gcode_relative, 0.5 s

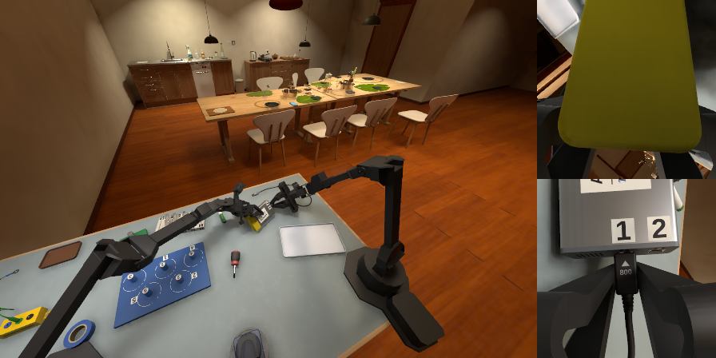R 467 -217 838, 30 78 -55, 53 34 78, 14. L 426 -147 846, 0 -85 -53, 64 41 -65, 25. Camera -79 -26 1478, 73 -23 -64, -30 -95 0

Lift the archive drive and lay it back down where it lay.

T1 G91 G1 X-1.9 Y0.2 Z29.3 A-0.1 B0.9 C0.0 S3.7
T2 G91 G1 X-1.8 Y0.2 Z29.2 A-0.1 B0.4 C-0.1 S14.5
